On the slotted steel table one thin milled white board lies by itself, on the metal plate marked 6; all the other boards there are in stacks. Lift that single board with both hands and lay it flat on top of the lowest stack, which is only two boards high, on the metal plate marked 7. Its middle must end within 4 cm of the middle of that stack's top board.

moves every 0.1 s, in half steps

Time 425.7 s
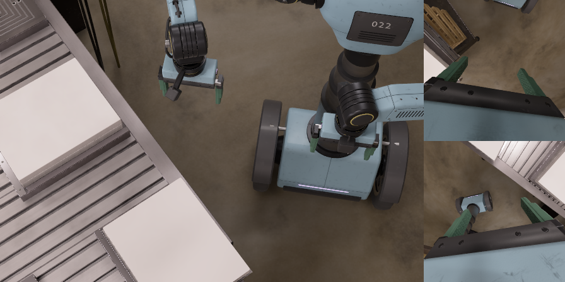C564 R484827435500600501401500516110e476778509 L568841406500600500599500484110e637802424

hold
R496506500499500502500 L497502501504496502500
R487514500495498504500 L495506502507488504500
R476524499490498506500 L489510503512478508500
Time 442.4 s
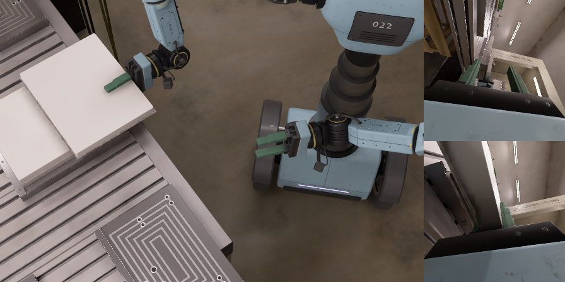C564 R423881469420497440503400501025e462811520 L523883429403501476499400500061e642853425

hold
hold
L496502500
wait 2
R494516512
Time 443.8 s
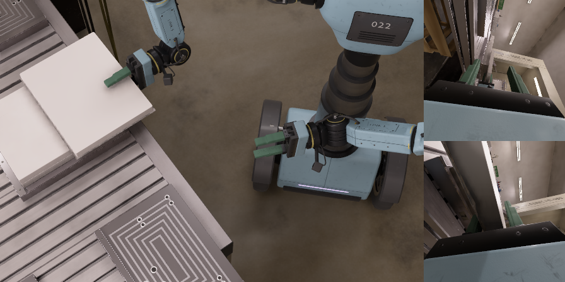C564 R423881473419500441500400500044e462808519 L522883429403501476499400500061e641853425

R546502560
R551500567500498500500
R553500568
R542486553
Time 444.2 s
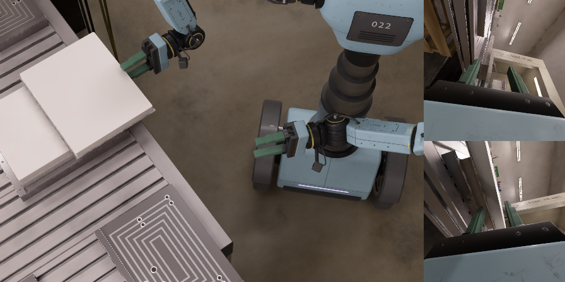C564 R434881487420500441500400500044e462808519 L522883429403501476499400500061e641853425

R521466529498500499500
R500462504
R485478490
R473494482
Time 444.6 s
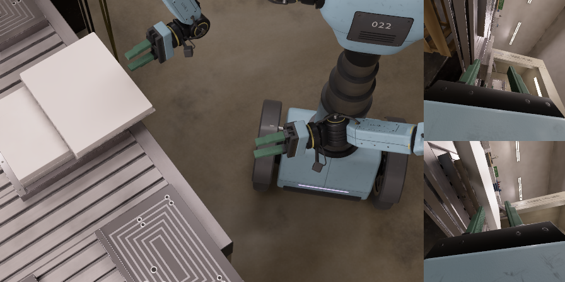C564 R436874489420500441499400500044e464802517 L522883429403501476499400500061e641853425

R466498478
R460498473
R449500467
R442500461
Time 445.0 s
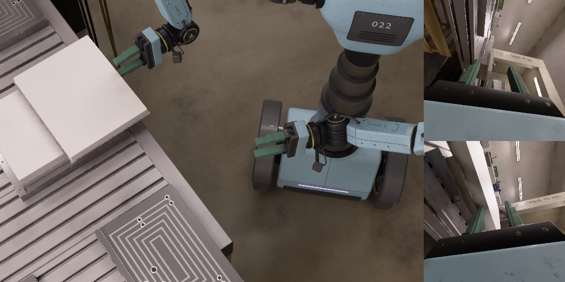C564 R427874484420500441499400501044e464801517 L522883429403501476499400500061e641853425

R441500462502500501500
R442500463e499502493
R442502463e498504495
R448502466e497510496
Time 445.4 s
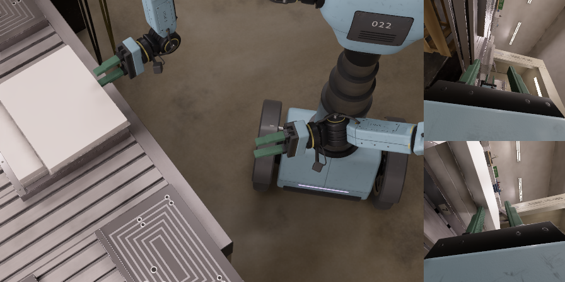C564 R415874476420500441500400500044e464801516 L522883429403501476499400500061e641853425

R456502473500500500500
R473502483
R488500492
hold
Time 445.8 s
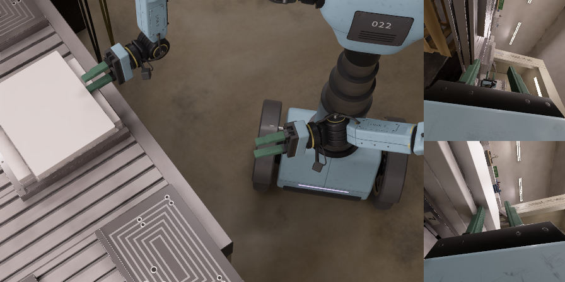C564 R409874472420500441499400500044e464802516 L522883429403501476499400500061e641853425

hold
R508492506
R523482516
R542472528
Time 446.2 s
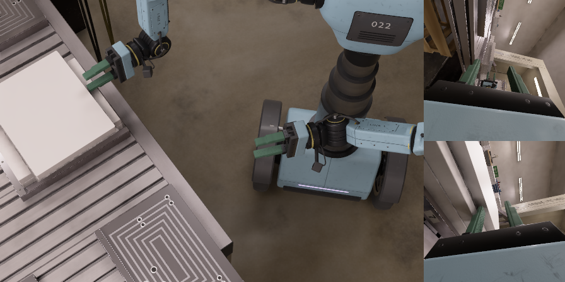C564 R411872474420500441499400500044e465799515 L522883429403501476499400500061e641853425

R555464537
R558460541
R556462540
R544470532
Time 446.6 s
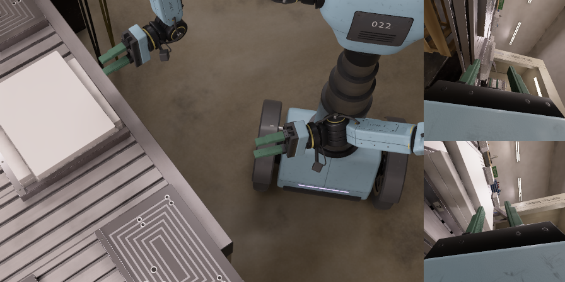C564 R423865482420500441500400500044e468790514 L522883429403501476499400500061e641853425

R529480522
R514490512
hold
hold
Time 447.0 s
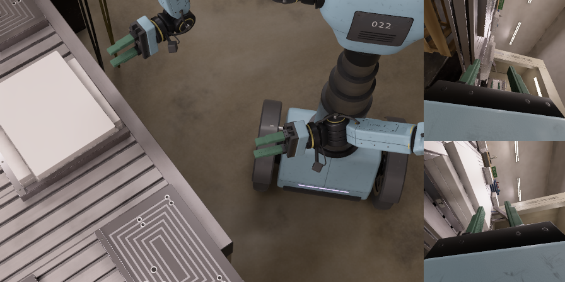C564 R427862485420500441500400500044e469788514 L522883429403501476499400500061e641853425

hold
hold
hold
hold
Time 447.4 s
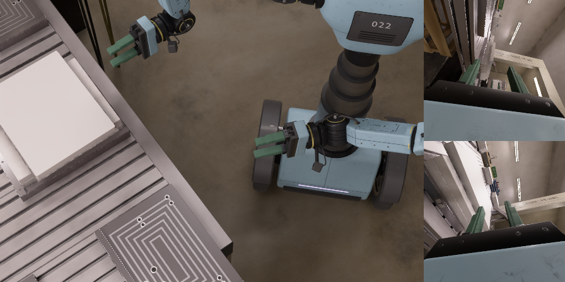C564 R427862485420500441500400500044e469788514 L522883429403501476499400500061e641853425

hold
hold
hold
hold
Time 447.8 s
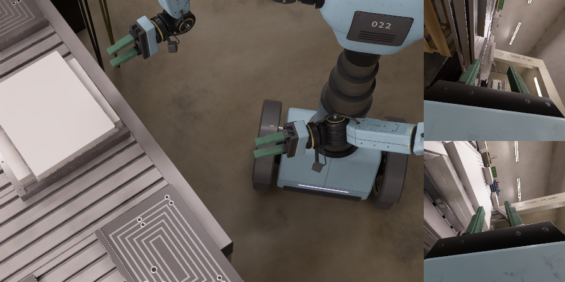C564 R427862485420500441500400500044e469788514 L522883429403501476499400500061e641853425

done
